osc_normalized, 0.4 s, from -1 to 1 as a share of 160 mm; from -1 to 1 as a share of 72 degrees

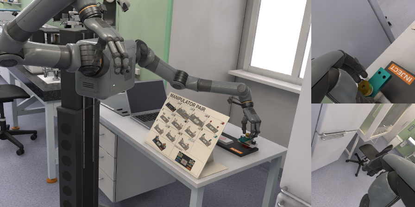R 339 -448 531, 0 1 -100, 98 -19 0, 96, tips 17 -13 122, 29 106 123, 6 107 125, -18 107 121. L 681 370 94, -1 -1 -100, -75 66 0, 40, tips 17 -18 123, 26 -75 125, 6 -75 124, -13 -40 67. Base. Camera 821 -1219 715, -37 88 -31, 91 41 7

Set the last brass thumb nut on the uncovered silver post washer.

[0.000, 0.000, 0.000, 0.000, 0.000, 0.000, -1.00, 0.000, 0.000, 0.000, 0.000, 0.000, 0.000, 0.000, 0.000, 0.000, 0.000, 0.000, 0.000, -0.102, 0.058, 0.242, 0.000, 0.001, 0.028, 0.12, 0.001, 0.007, 0.000, -0.002, -0.006, 0.000, 0.000, -0.006, 0.000, 0.000, 0.000, 0.000, 0.000, 0.000, 0.000]
